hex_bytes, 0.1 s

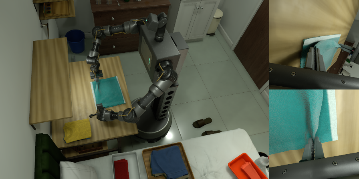R -272 1644 1215, 0 100 0, -96 0 -29, 4. L -230 1646 935, -23 64 73, -15 -76 63, 3. Base. Camera 2429, 4 82 56, 100 -5 0

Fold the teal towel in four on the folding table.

7FD81C7E08008007F3DF08018037F7800800800D72800800800
